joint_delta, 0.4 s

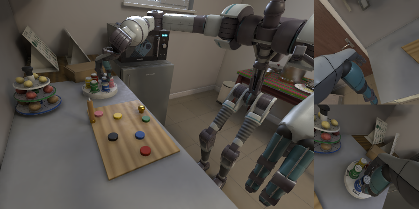R joints 112 66 -96 101 52 -93 111, 722 -516 940, 1 0 -100, 28 -96 0, 36, tips 21 31 154, 30 88 154, 6 87 155. L joints 82 60 -42 115 56 -86 42, 721 318 1079, 0 0 -100, -100 0 0, 119, tips 22 14 152, 30 -130 154, 6 -130 154. Torso joints 454. Base. Camera 1030 312 1311, -56 -63 -53, -78 61 10

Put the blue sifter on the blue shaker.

R495501500494498501501485t500504499i500497500m500499500 L500500500500501501500500 B500500500
